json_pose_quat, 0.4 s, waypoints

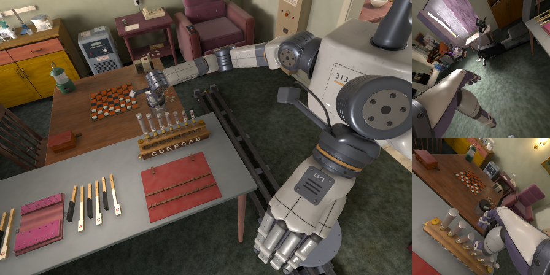R 394 -704 1093, 0 0 -100, -20 -98 0, 35, tips 15 22 124, 24 72 125, 7 72 125, -10 40 66, -21 39 60. L 572 88 1416, 0 0 -100, -100 0 0, 96, tips 15 12 123, 21 -106 124, 4 -106 125, -13 -107 122, -28 -104 102. Base. Camera 748 147 1816, -40 -55 -74, -74 67 -10
{"right": {"position": [0.394, -0.704, 1.093], "rotation": [0.001, -0.995, 0.101, 0.002], "gripper": 0.035, "thumb": [0.015, 0.022, 0.124], "index": [0.024, 0.072, 0.125], "middle": [0.007, 0.072, 0.125], "ring": [-0.010, 0.040, 0.066], "little": [-0.021, 0.039, 0.060]}, "left": {"position": [0.572, 0.088, 1.416], "rotation": [0.000, 0.707, -0.707, 0.000], "gripper": 0.096, "thumb": [0.015, 0.012, 0.123], "index": [0.021, -0.106, 0.124], "middle": [0.004, -0.106, 0.125], "ring": [-0.013, -0.107, 0.122], "little": [-0.028, -0.104, 0.102]}, "base": [0.000, 0.000, 0.000]}

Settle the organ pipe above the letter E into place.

{"right": {"position": [0.394, -0.704, 1.068], "rotation": [-0.001, -0.995, 0.098, 0.002], "gripper": 0.036, "thumb": [0.015, 0.021, 0.124]}}
